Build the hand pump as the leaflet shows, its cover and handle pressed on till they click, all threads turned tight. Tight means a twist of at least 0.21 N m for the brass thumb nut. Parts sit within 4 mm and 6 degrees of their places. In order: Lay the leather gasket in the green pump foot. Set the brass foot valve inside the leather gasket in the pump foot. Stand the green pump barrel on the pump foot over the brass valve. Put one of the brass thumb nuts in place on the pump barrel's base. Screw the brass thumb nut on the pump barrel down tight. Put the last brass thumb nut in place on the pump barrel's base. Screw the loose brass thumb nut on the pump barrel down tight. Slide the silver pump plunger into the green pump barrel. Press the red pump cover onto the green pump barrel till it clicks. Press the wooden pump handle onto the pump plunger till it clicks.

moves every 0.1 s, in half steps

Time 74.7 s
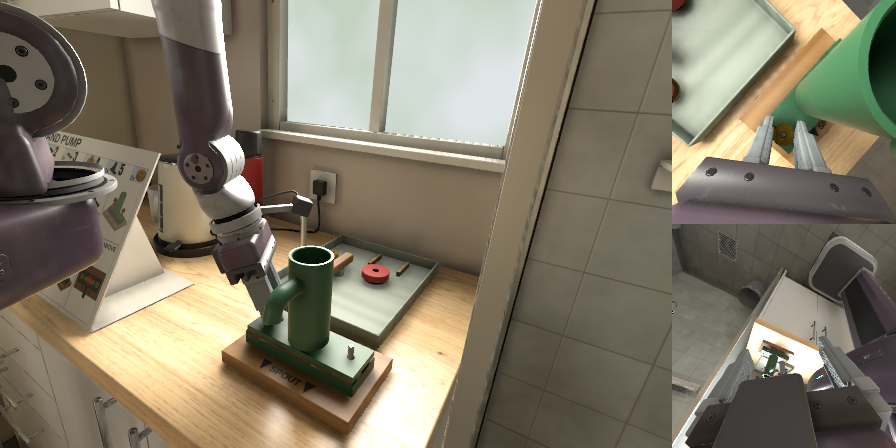C521 R454516238526590535404529497094e394422249 L487579361534594500500500400029e455457353

L499500502500546500500
L501500503501586498500
Re500502500 L501500503501610498500e529502559
L501500506503616499490e528508546
L502500508505618496500e524512525
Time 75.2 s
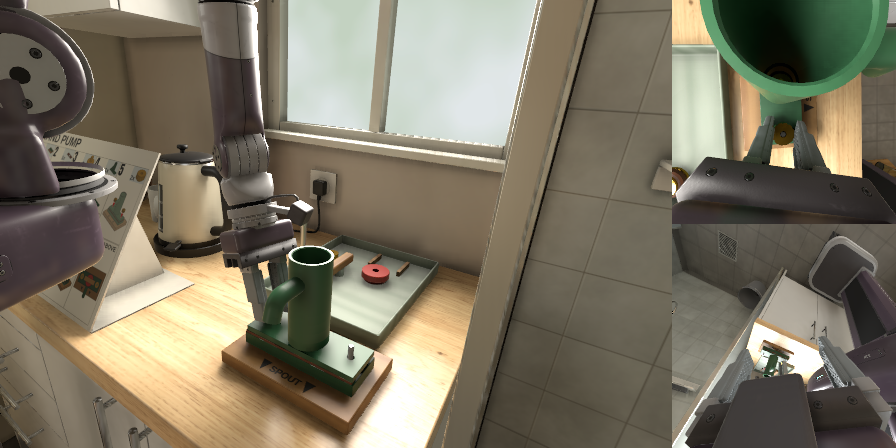C521 R454516238526590535404529497094e394422249 L486579359520594472423498437029e463456366

L502502511503618495500e526516512
L503502514503610495500
L506502513503590495500
L509502513503562495500
L510502514503530495500
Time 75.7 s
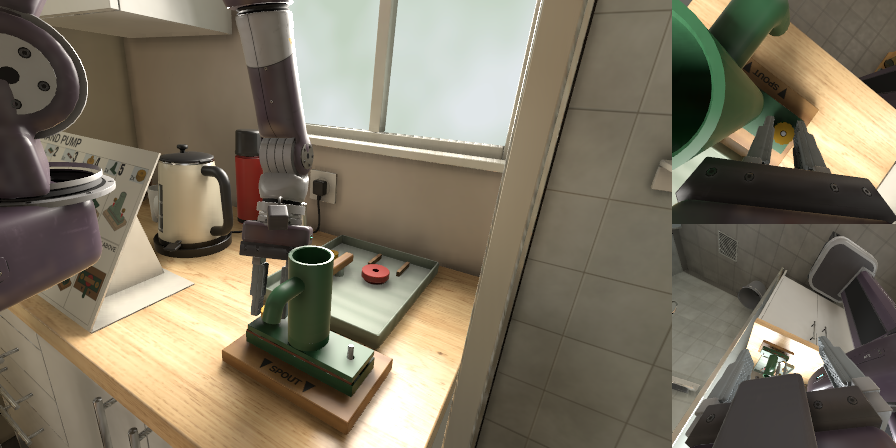C521 R453516238526590535404529497094e394422249 L485578359495593465400498510029e472459368

hold
L512502515503502495500
hold
hold
L513502513505474496514
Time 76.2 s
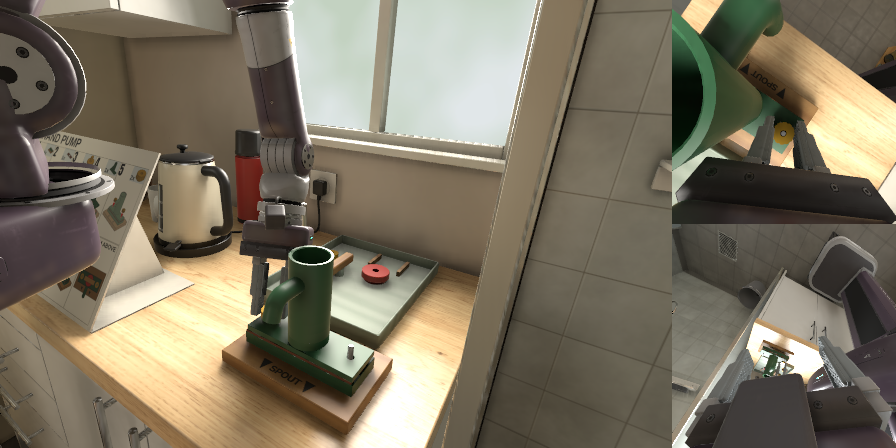C521 R453516238526590535404529497094e394422249 L485578359495593464401499512029e472459368

L515502514505446496500
L511502512503416499500
L502498504500394500500
L501496503501384498500
L501496503501386498500
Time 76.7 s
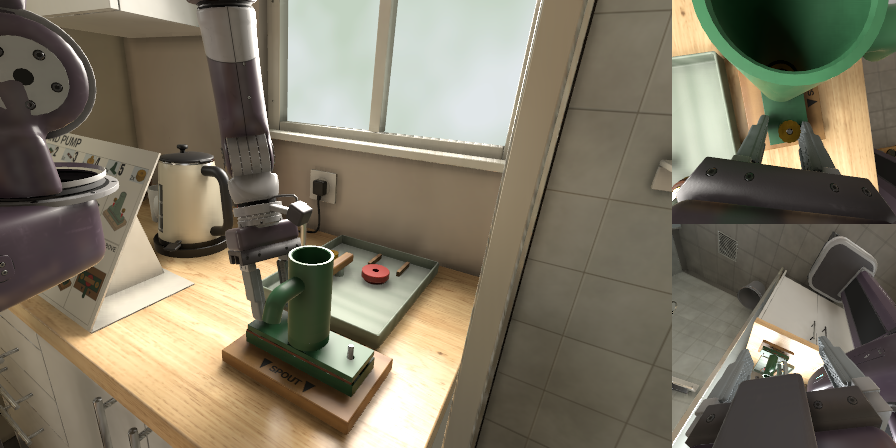C521 R454516239526590535404529496094e394422249 L487579362521594473422500438043e462458365

L500496500500400500500
L503498499500416500500e468498453
L503500502500426500500e487496465
L501498503500432500500
L499498502500442500479e506494483
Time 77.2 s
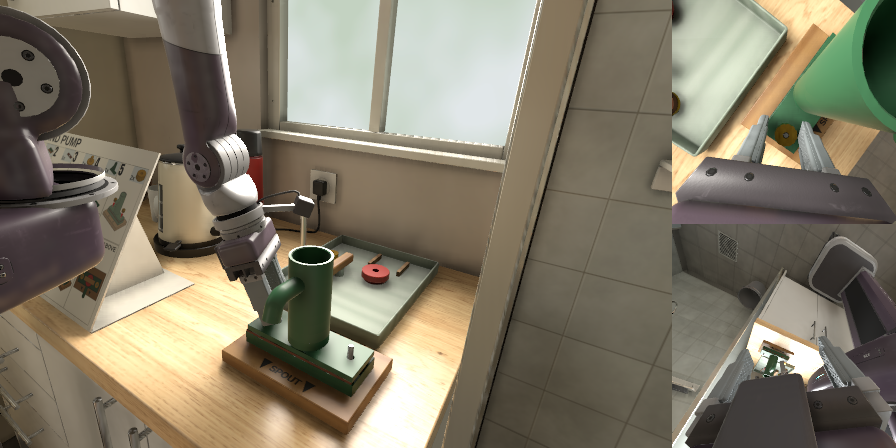C521 R454516238526590535404529497094e393423249 L487579362534594498495500400043e454457354

L500498500501480498500
L500500500501528498500
L500500504500572500500
L500500504500602500500
L500500507501616498492e530506557
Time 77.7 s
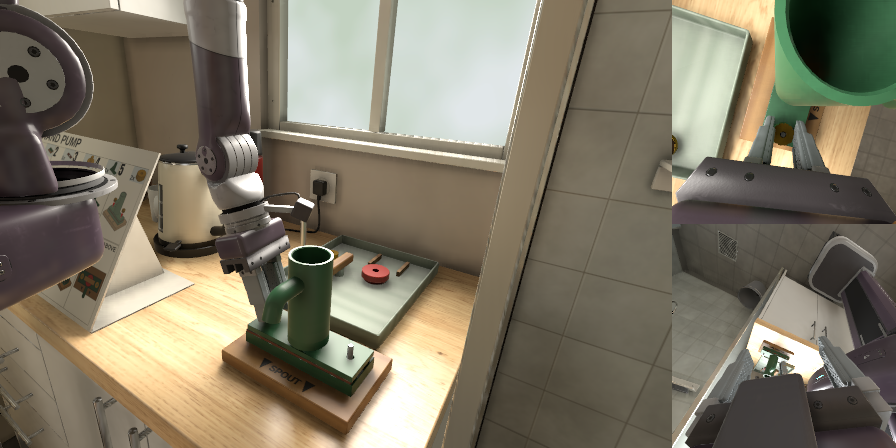C521 R454516238526590535404529497094e394422249 L487579360528594480446498416028e461456363

L501502510504620498500e523512534
L502502511505618496500e522516514
L503502514505616496500e529516507
Re500500500 L506502516503598495500e531510503
L509502515503572495516
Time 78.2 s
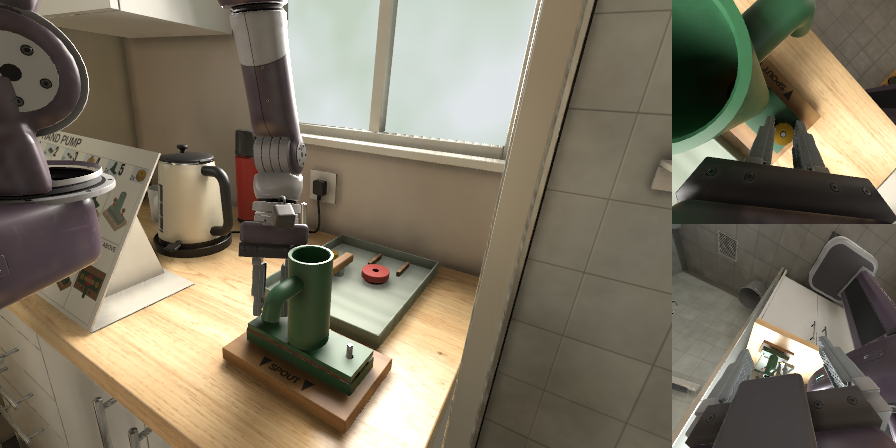C521 R453516238526590535404529497094e394422249 L485578360497594465400498501030e470458369

L510502514503524495500
L504502505500472496500
L500498500500426496500
L498496499501398498500
L498496499500386500500
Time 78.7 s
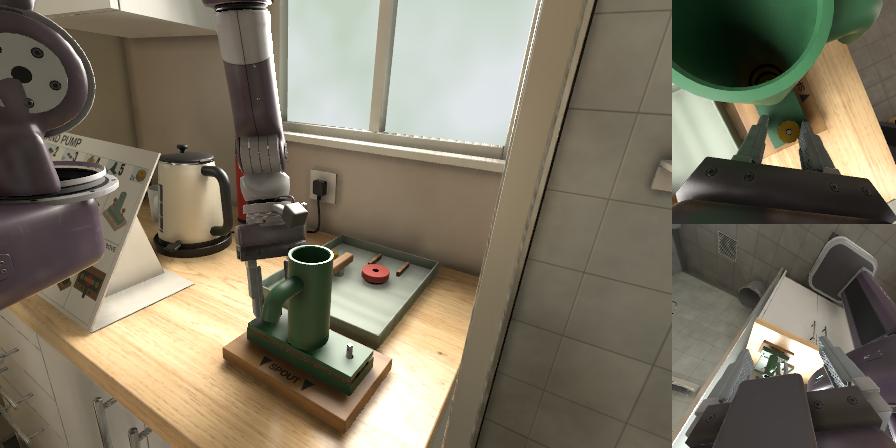C521 R454516238526590535404529496094e394422249 L487579362516594470413500451043e465458368

L500496500500382500500
L502498501501396498500
L501498498501416498500
L503498499498426499500e476500459
L502498501498430499500
